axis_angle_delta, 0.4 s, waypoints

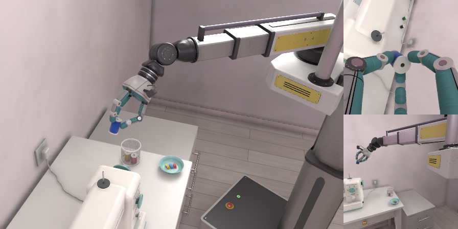R 320 811 1219, -1 78 -63, 87 31 38, 26, tips 0 -21 147, 18 10 146, -18 10 146. Camera -318 1401 1893, 48 -65 -59, -76 -64 8

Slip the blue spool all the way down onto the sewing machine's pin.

position: -3.6 9.1 -6.6; rotation: -0.97 0.03 -0.22 25.4; gripper: 1.0; thumb: 0.0 1.0 -0.4; index: -1.0 -0.7 -0.4; middle: 1.1 -0.7 -0.5
